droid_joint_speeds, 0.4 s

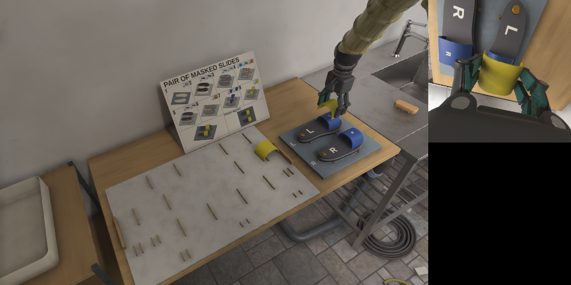R joints 155 31 -59 103 12 -39 -126, 377 -831 133, 1 0 -100, 80 -60 1, 75. Torso joints 650. Base. Camera 392 133 853, 33 -62 -71, -91 -41 -7

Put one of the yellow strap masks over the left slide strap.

[-0.01, 0.05, 0.01, -0.01, -0.01, 0.04, -0.01, 0.37, 0.000, 0.000, 0.000, 0.000]
